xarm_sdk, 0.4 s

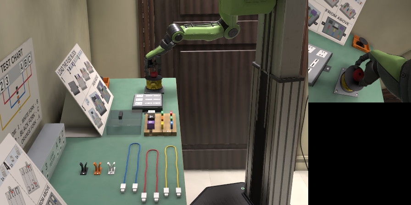R 364 -306 893, 0 0 -100, 88 -47 0, 15, tips -4 26 125, 34 67 126, 7 45 69, -10 42 62. Base. Camera 768 1626 1527, -19 -91 -37, -98 21 -2
arm.set_servo_cartesian([363.5, -306.0, 892.6, -179.7, 0.1, 62.1])
arm.set_gripper_position(128)
arm.move_thumb(-3.8, 26.1, 124.7)
arm.move_index(33.5, 66.6, 125.5)
arm.move_middle(6.6, 44.6, 69.3)
arm.move_ring(-9.9, 41.6, 62.2)
base.move(0.0, 0.0, 0.0)

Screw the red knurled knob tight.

arm.set_servo_cartesian([363.5, -305.9, 892.6, -179.8, 0.1, 62.1])
arm.set_gripper_position(0)
arm.move_thumb(8.7, 40.2, 124.2)
arm.move_index(25.5, 50.7, 121.6)
arm.move_middle(6.6, 44.6, 68.5)
arm.move_ring(-9.9, 41.6, 62.3)
